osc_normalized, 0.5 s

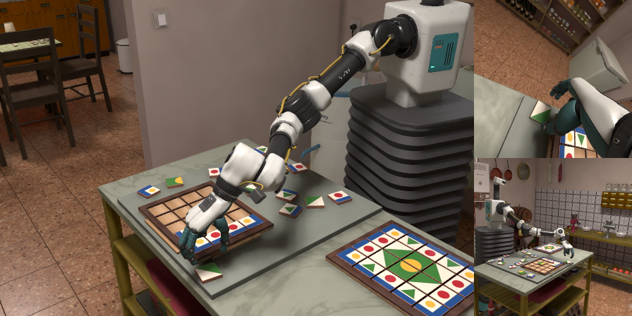R 341 -802 84, 0 0 -100, 14 -99 0, 61, tips 15 9 125, 24 85 126, 6 85 125, -10 40 66, -22 39 60. Base. Camera 1191 -988 751, -86 27 -45, 31 95 -3

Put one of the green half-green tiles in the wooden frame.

[-0.020, -0.008, -0.039, 0.000, 0.000, 0.000, -0.27, 0.000, 0.000, 0.000, 0.000, 0.000, 0.000, 0.000, 0.000, 0.000, 0.000, 0.000, 0.000, 0.000, 0.000, 0.000, 0.000, 0.000, -0.001]
